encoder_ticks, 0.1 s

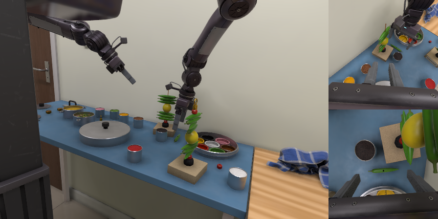R joints 73 20 -118 69 -48 4 35, 485 -97 899, -5 16 -99, 96 29 0, 109. L joints 10 67 -53 133 -15 -36 58, 385 101 1069, 53 -45 -72, -65 -76 -1, 25. Torso joints 946. Base. Camera -233 -510 1188, 79 55 -27, 58 -81 7
2875,2278,711,2834,1504,2088,2444,109,2156,2812,1439,3561,1877,1638,2713,25,946,0,0,2048

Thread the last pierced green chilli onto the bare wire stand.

2861,2273,710,2813,1515,2095,2436,109,2156,2811,1439,3561,1877,1638,2713,25,946,0,0,2048
